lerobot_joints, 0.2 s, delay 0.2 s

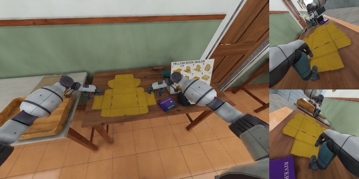R joints 52 50 -37 90 94 -62 -58, 689 -264 817, 5 15 -99, 31 94 15, 25, tips 24 27 133, 25 90 135, 8 54 93. L joints 61 46 -45 80 98 -66 -67, 736 255 820, 4 -15 -99, -20 97 -16, 26, tips 25 -26 133, 25 -90 135, 8 -54 92. Torso joints 494. Base. Head -9 47. Camera 186 -12 1459, 67 -10 -73, -15 -99 0
{"right_j1.pos": 51.9, "right_j2.pos": 49.5, "right_j3.pos": -37.5, "right_j4.pos": 90.4, "right_j5.pos": 93.5, "right_j6.pos": -61.9, "right_j7.pos": -57.8, "right_grip.pos": 21, "right_thumb_x.pos": 24.1, "right_thumb_y.pos": 26.5, "right_thumb_z.pos": 133.1, "right_index_x.pos": 25.1, "right_index_y.pos": 90.4, "right_index_z.pos": 135.4, "right_middle_x.pos": 8.4, "right_middle_y.pos": 54.2, "right_middle_z.pos": 92.8, "left_j1.pos": 61.4, "left_j2.pos": 45.6, "left_j3.pos": -44.5, "left_j4.pos": 80.1, "left_j5.pos": 98.3, "left_j6.pos": -66.0, "left_j7.pos": -67.0, "left_grip.pos": 22, "left_thumb_x.pos": 24.5, "left_thumb_y.pos": -26.2, "left_thumb_z.pos": 133.4, "left_index_x.pos": 24.7, "left_index_y.pos": -90.3, "left_index_z.pos": 134.9, "left_middle_x.pos": 8.5, "left_middle_y.pos": -54.2, "left_middle_z.pos": 92.4, "t1.pos": 493.5, "forward.pos": 0.0, "left.pos": 0.0, "turn_left.pos": 0.0, "pan.pos": -8.6, "tilt.pos": 47.1}

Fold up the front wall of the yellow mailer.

{"right_j1.pos": 51.4, "right_j2.pos": 49.8, "right_j3.pos": -37.4, "right_j4.pos": 91.1, "right_j5.pos": 93.2, "right_j6.pos": -61.3, "right_j7.pos": -56.9, "right_grip.pos": 22, "right_thumb_x.pos": 24.1, "right_thumb_y.pos": 26.3, "right_thumb_z.pos": 133.1, "right_index_x.pos": 25.1, "right_index_y.pos": 90.6, "right_index_z.pos": 135.4, "right_middle_x.pos": 8.4, "right_middle_y.pos": 54.2, "right_middle_z.pos": 93.4, "left_j1.pos": 59.0, "left_j2.pos": 48.3, "left_j3.pos": -43.2, "left_j4.pos": 82.6, "left_j5.pos": 99.7, "left_j6.pos": -65.9, "left_j7.pos": -67.6, "left_grip.pos": 22, "left_thumb_x.pos": 24.4, "left_thumb_y.pos": -26.4, "left_thumb_z.pos": 133.2, "left_index_x.pos": 24.9, "left_index_y.pos": -90.9, "left_index_z.pos": 135.0, "left_middle_x.pos": 8.9, "left_middle_y.pos": -54.3, "left_middle_z.pos": 92.8, "t1.pos": 493.6, "forward.pos": 0.0, "left.pos": -0.1, "turn_left.pos": 0.0, "pan.pos": -8.6, "tilt.pos": 47.1}
